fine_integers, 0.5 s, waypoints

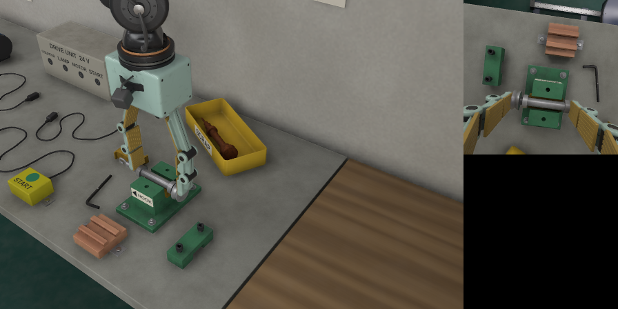R 629 522 888, 0 0 -100, -100 1 0, 110. Camera 1135 33 1482, -45 64 -62, 82 58 1
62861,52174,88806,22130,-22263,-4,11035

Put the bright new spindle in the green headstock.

62885,52209,88287,22145,-22282,3,10458
